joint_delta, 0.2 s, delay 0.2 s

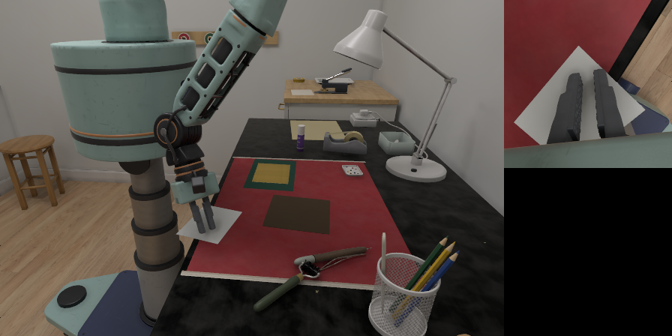R joints 27 87 -18 126 -13 -57 -143, 254 -275 8, 29 -28 -92, -78 -62 -6, 12. Torso joints 349. Camera 412 -828 418, -11 91 -41, 99 11 -1

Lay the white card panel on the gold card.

R666484473483182428567516 T502
